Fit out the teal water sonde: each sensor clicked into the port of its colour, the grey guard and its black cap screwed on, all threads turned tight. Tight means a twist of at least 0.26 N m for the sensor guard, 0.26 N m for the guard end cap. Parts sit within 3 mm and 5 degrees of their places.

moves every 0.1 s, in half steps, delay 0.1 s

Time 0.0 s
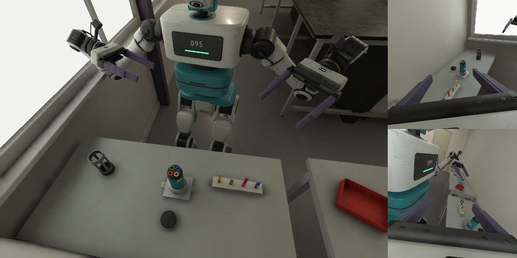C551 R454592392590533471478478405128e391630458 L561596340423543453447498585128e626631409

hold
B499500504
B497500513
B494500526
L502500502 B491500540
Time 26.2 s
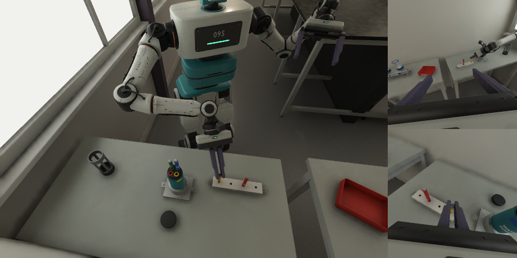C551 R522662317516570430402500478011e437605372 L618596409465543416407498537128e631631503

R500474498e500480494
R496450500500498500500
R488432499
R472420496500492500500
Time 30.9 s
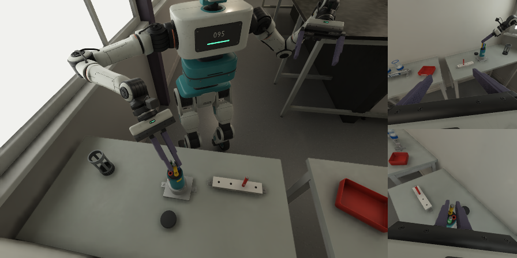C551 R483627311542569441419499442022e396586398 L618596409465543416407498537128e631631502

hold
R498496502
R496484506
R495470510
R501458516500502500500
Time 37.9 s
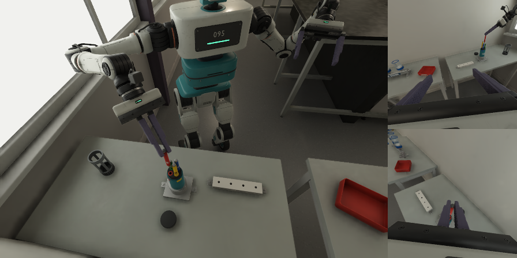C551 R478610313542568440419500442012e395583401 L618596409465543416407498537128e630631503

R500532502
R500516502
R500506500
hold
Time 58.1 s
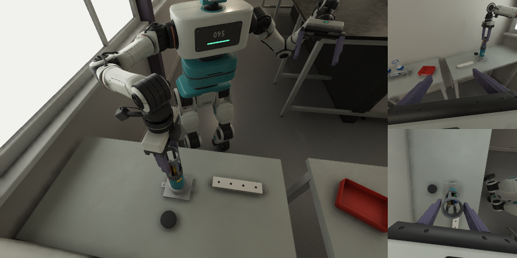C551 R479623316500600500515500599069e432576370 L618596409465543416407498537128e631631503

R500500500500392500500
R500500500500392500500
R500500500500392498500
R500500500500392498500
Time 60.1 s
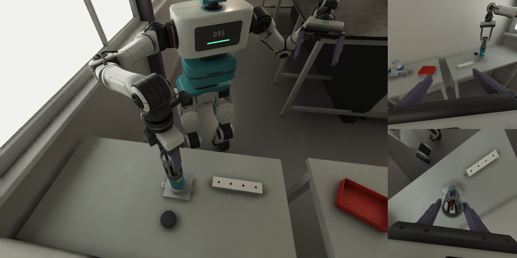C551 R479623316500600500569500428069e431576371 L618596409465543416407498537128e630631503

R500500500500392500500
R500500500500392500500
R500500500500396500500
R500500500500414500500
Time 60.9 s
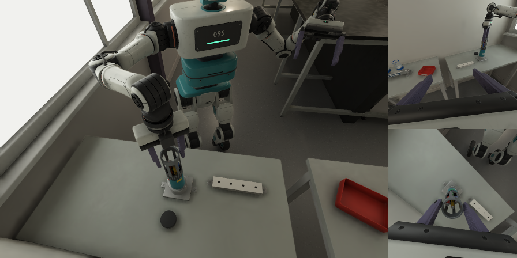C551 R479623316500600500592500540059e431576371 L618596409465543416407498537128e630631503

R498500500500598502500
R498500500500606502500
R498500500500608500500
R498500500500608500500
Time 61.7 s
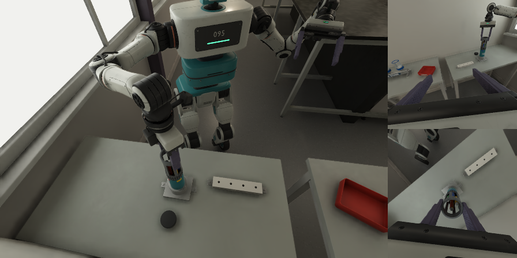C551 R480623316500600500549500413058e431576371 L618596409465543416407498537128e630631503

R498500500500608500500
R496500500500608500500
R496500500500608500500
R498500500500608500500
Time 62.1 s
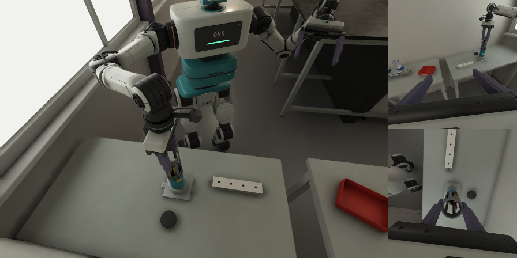C551 R480623316500600500471500404058e432576371 L618596409465543416407498537128e631631503

R498500500500610500500
R498500502500608500500
R498500502500608500500
R498500502500608500500
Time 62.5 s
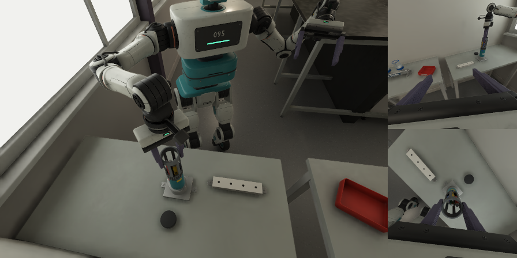C551 R480623316500600500410500456058e432576370 L618596409465543416407498537128e631631503

R498500502500608500500
R498500502500608500500e498494502
R498500502500608500500
R498500502500608500500
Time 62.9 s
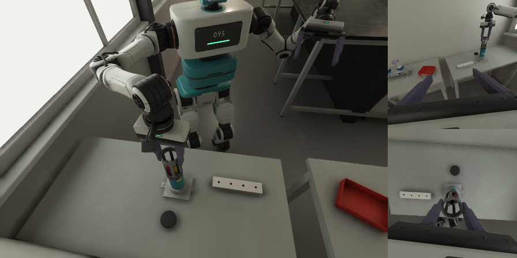C551 R479623316500600500406500535058e432576370 L618596409465543416407498537128e631632502

R498500502500608500500
R498500500500608500500
R498500500500608500500
R500500500500608500500
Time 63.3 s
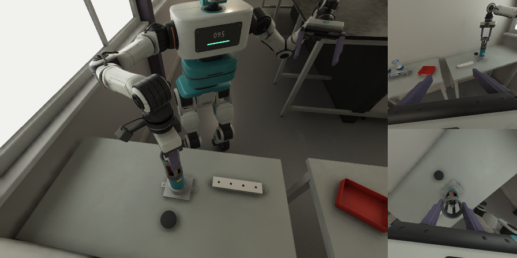C551 R479623316500600500461500592058e432576370 L618596409465543416407498537128e631632502

R500500500500604500510
R498500500500586500500
R498500500500562500500
R498500500500534500500
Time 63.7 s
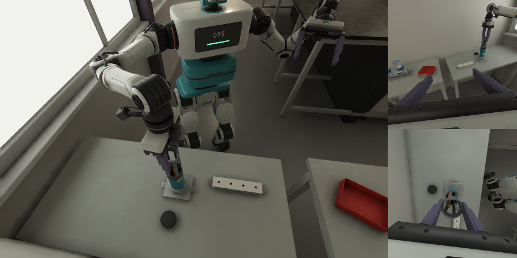C551 R479624316500600500533500594058e432577370 L618596409465543416407498537128e631632502

hold
hold
hold
hold
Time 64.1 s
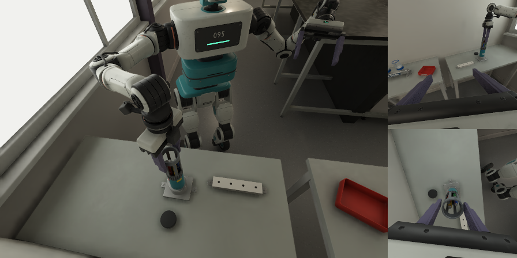C551 R479623316500600500547500588068e432577371 L618596409465543416407498537128e631632502

R502500500500478500500
R502500500500450500500
R500500500500424500500
R500500500500404500500
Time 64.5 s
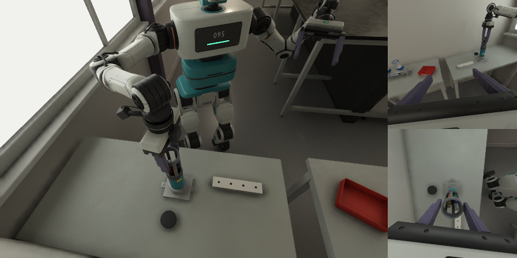C551 R479624316500600500524500597068e432577370 L618596409465543416407498537128e631632502

R500500500500394500500
R500500500500392500500
R500500500500392500500
R500500500500392500500
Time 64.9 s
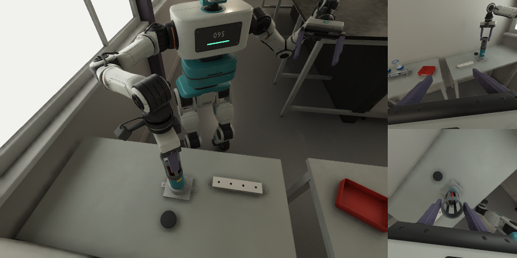C551 R479623316500600500448500585068e432577370 L618596409465543416407498537128e631632502

R500500500500392500500
R500500500500392500500
R500500500500392498500
R500500500500392498500
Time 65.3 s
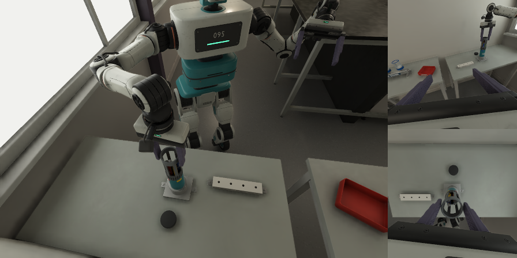C551 R479623316500600500402500521068e432577370 L618596409465543416407498537128e631632502

R500500500500392500500e498492502
R500500500500392500500
R500500500500392500500
R500500500500392500500
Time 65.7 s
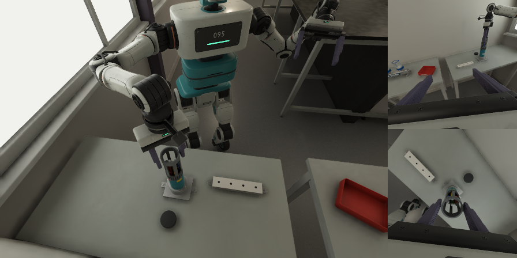C551 R479623316500600500418500443068e432576371 L618596409465543416407498537128e631631502

R500500500500392500500
R500500500500392500500
R500500500500392500500
R500500500500392498500
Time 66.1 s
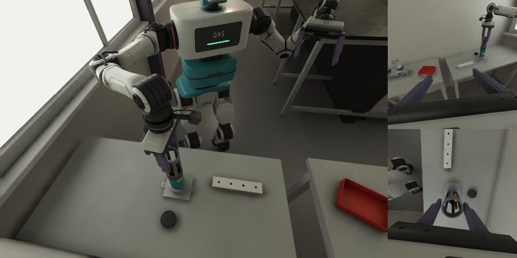C551 R479624316500600500485500401068e432576371 L618596409465543416407498537128e631632502

R500500500500392500500
R500500500500392500500
R500500500500392500500
R500500500500392500500
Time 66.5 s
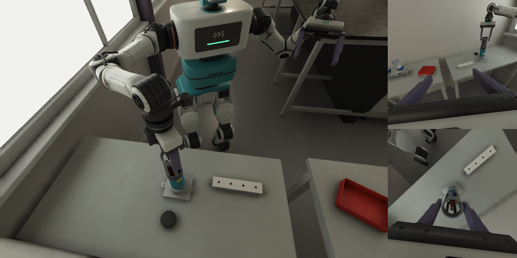C551 R479623316500600500562500421068e431576371 L618596409465543416407498537128e631632502

R500500500500392500500
R500500500500392500500
R500500500500392500500
R500500500500396500500
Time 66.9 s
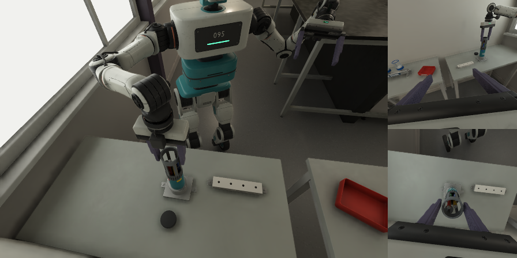C551 R479624316500600500600500491068e431576371 L618596409465543416407498537128e631632502

R498500500500416500500
R500500500500442500486
R500500500500490502500
R500500500500536502500
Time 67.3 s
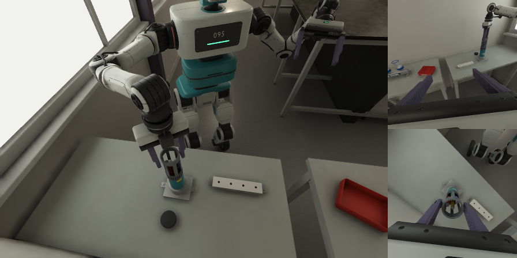C551 R479623316500600500590500543068e431576371 L618596409465543416407498537128e631632502

R500500500500574500500
R498500498500598500500e498494502
R498500498500606500500
R498500500500608500495
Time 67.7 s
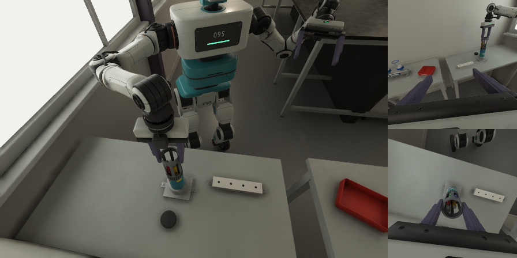C551 R480624316500600500599500486058e432576371 L618596409465543416407498537128e631631502

R498500500500608500500
R498500500500608500500
R498500500500608500500
R498500500500608500500
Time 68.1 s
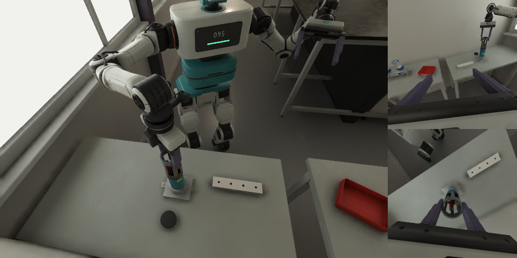C551 R480624316500600500558500418058e432576371 L618596409465543416407498537128e631631502

R496500500500608500500
R496500500500608500500
R496500500500608500500
R496500500500610500500
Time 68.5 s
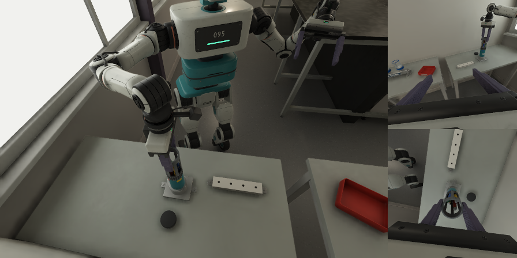C551 R480624316500600500481500402058e432576370 L618596409465543416407498537128e631631502

R496500500500610500500
R496500502500608500500
R498500502500608500500
R498500502500608500500e496494502
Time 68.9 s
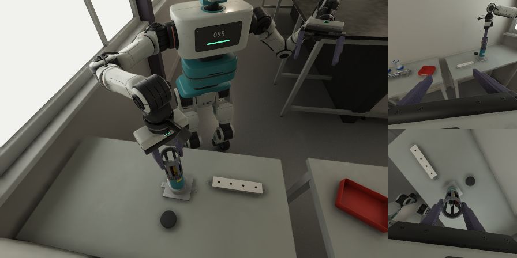C551 R480624316500600500415500447058e432577370 L618596408465543416407498537128e631631502

R498500502500608500500
R498500502500608500500
R498500502500608500500
R498500502500608500500
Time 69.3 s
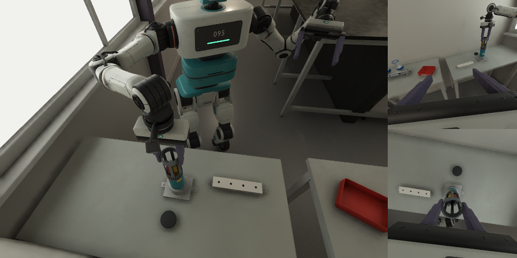C551 R480624316500600500403500525058e431576371 L618596409465543416407498538128e630631503

R498500502500608500500
R498500502500608500500
R498500502500608500500
R500500502500608500500
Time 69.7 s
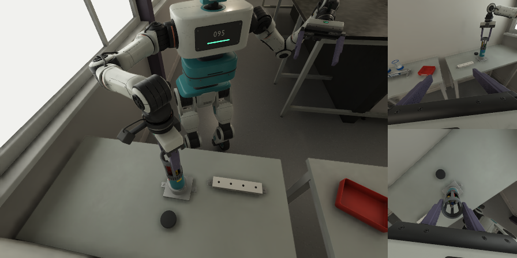C551 R479624316500600500452500588058e431577370 L618596409465543416407498537128e630631503

R500500500500608500500
R500500500500604500511
R500500500500586500500
R500500500500562500500
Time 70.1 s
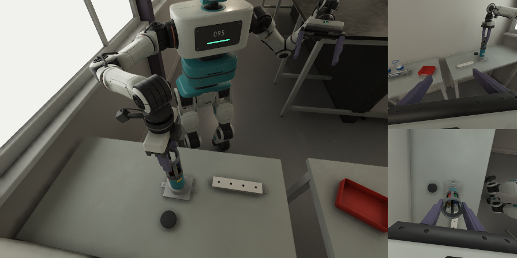C551 R479624316500600500527500596058e432577370 L618596409465543416407498537128e630631503

R500500500500532500500
hold
R500500500
R500500500500500500500
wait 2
R500500500500478500500
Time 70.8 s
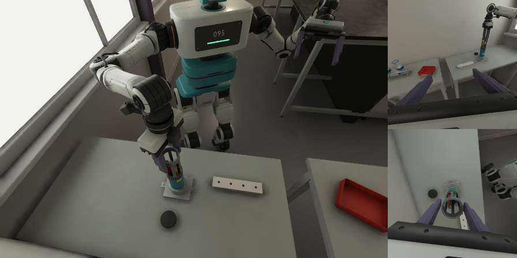C551 R479624316500600500547500588069e432577370 L618596409465543416407498537128e630631503

R500500500500450500500
R500500500500424500500
R500500500500404500500
R500500500500394500500
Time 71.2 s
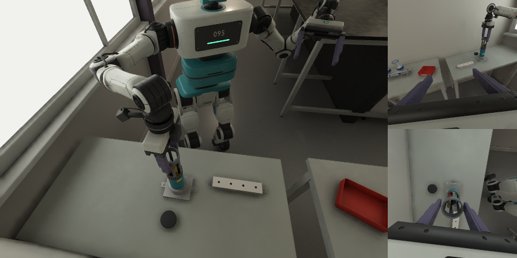C551 R479624316500600500515500599069e432577370 L618596409465543416407498537128e630631503

R500500500500392500500
R500500500500392500500
R500500500500392500500
R500500500500392500500
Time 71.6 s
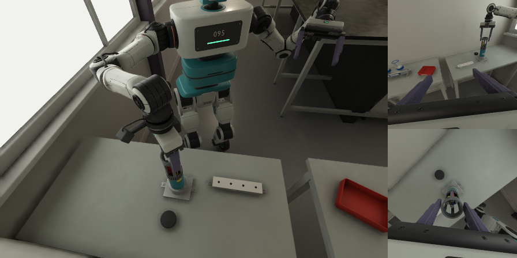C551 R479624316500600500439500579069e432577370 L618596409465543416407498537128e630631503

R500500500500392500500
R500500500500392500500
R500500500500392500500
R500500500500392500500e498492502
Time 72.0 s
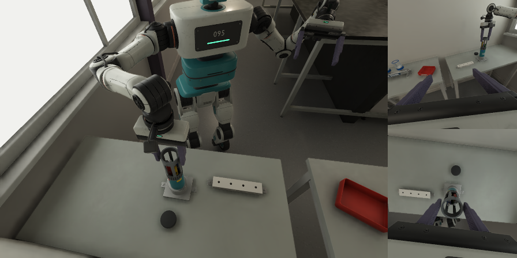C551 R479624316500600500401500510069e432577370 L618596409465543416407498537128e630631503

R500500500500392500500
R498498500500392500500
R500500500500392500500
R500500500500392500500
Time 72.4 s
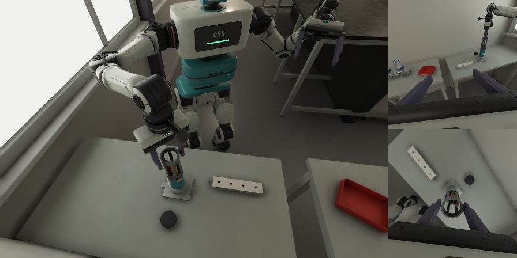C551 R479624316500600500424500435069e431576371 L618596409465543416407498537128e630631503

R500500500500392500500
R500500500502392500500
R500500500502392500500
R500500500500392500500
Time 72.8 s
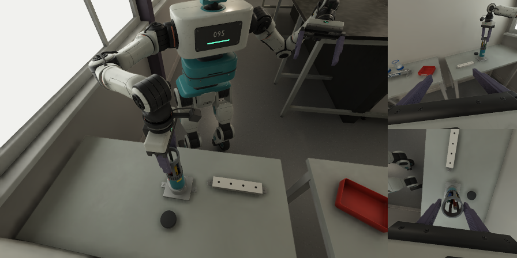C551 R479624316500600500495500400069e431576371 L618596409465543416407498537128e630631503

R500500500500392500500
R500500500500392500500
R500500500500392500500
R500500500500392500500
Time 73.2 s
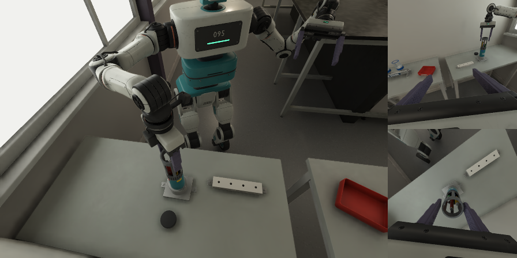C551 R479624316500600500569500428069e431576371 L618596409465543416407498537128e630631503

R500500500500394500500
R500500500500394500500
R500500500500396500500
R500500500500414500500
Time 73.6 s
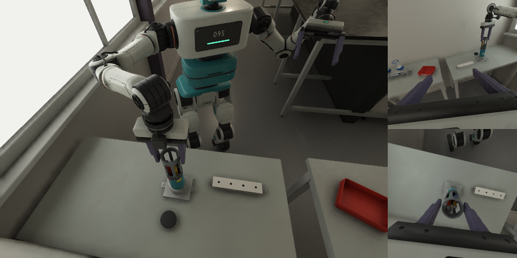C551 R479624316500600500600500500069e431576371 L618596409465543416407498537128e630631503

R500500500500442500480
R500500500500488500500
R500500500500532500500
R500500500500568500500
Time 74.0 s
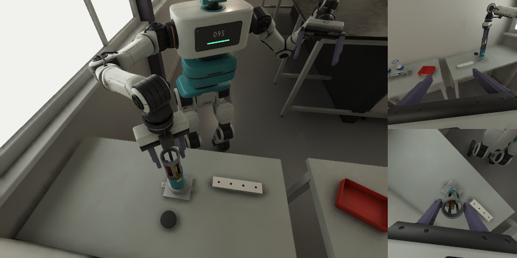C551 R479624316500600500591500541059e431576371 L618596409465543416407498537128e630631503

R498500498500592502500
R498500498500600500500
R498500500500600500500e500494500
R498500500502602500500
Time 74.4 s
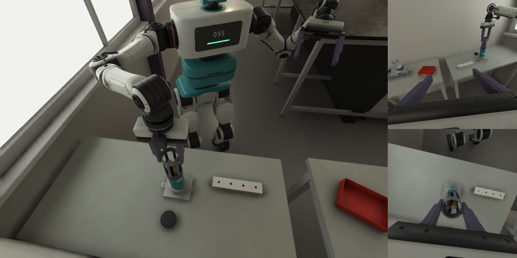C551 R480624316500600500598499481058e431577371 L618596409465543416407498537128e630631503

R498500500502602500500
R498500500502600500500
R498500500502600500500
R496500500502602500500
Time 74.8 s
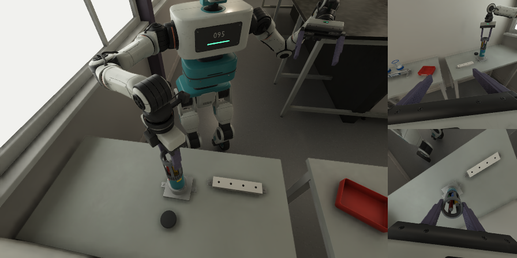C551 R480624316500600500558500419058e431576371 L618596409465543416407498537128e631632502

R496500500502602500500
R496500500502600500500
R496500500502600500500
R496500500500602500500
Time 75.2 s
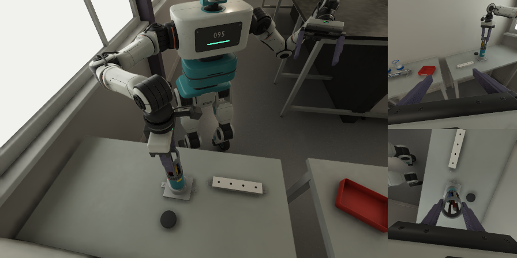C551 R480624316500600500486500401058e431576371 L618596409465543416407498537128e631632502

R496500502500602500500
R498500502500602500500
R498500502500600500500
R498500502500600498500
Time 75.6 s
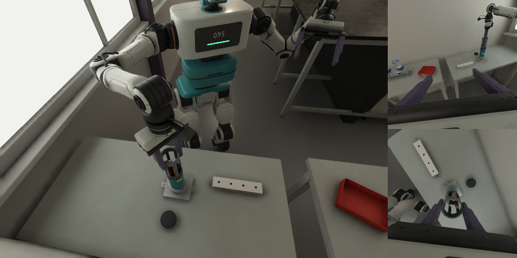C551 R480624316500600500421500438058e432577370 L618596408465543416407498537128e631632502

R498500502500600500500
R498500502500602500500e496494502
R498500500500600500500
R498500500500588500500
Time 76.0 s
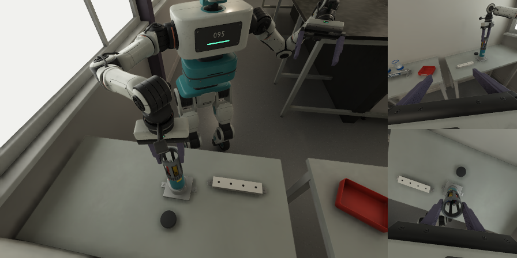C551 R480624316500600500400500505059e432577370 L618596409465543416407498537128e631631502

R498500500500564500500
R498500500500538500500
R498500498500520500500
hold
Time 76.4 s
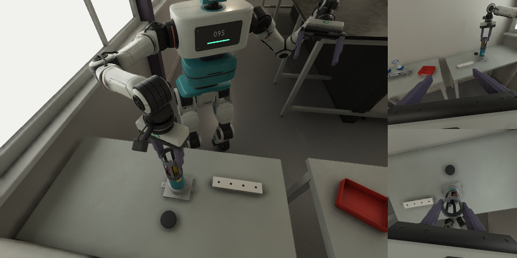C551 R480624316500600500412500548059e431576371 L618596409465543416407498537128e630631503

hold
R498500500500504500517
hold
hold
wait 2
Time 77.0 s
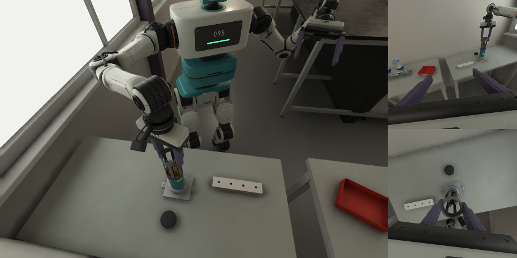C551 R480624316500600500413500550058e431576370 L618596409465543416407498537128e630631503

R500500500
R500498500
R500486500
R500472500500500500507
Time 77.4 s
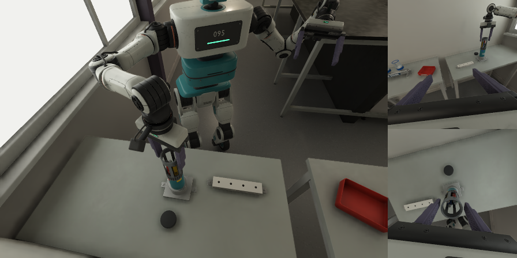C551 R479624316500600500414500551075e431576371 L618596409465543416407498537128e630631503

R502450500e510464501
R498436496498498500500e510446505
R491442481494492500500
R480460467490486497500
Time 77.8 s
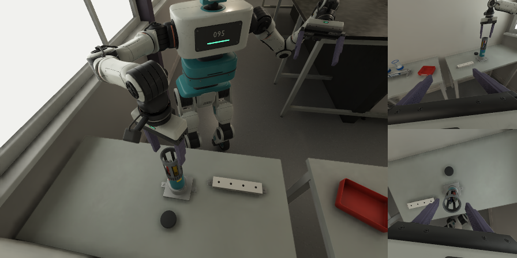C551 R479614316500600500414500551082e433569371 L618596409465543416407498537128e631631503

R471478450486478497500
R464490438482472497500
R464498438480470497500
R468504444480468495503
